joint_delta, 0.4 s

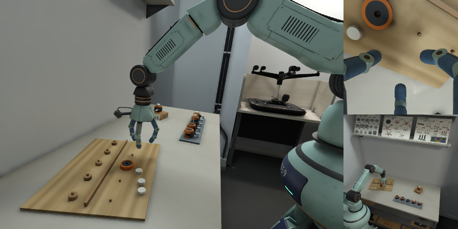R joints 3 52 77 0 45 76, 592 -34 91, -1 0 -100, 18 -98 0, 59, tips 0 -37 147, 32 19 147, -33 18 147. Torso joints 307. Base. Camera 341 527 391, 23 -93 -29, -96 -26 9

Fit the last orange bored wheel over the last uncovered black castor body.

R439536426494536539499t500500500i500500500m500500500
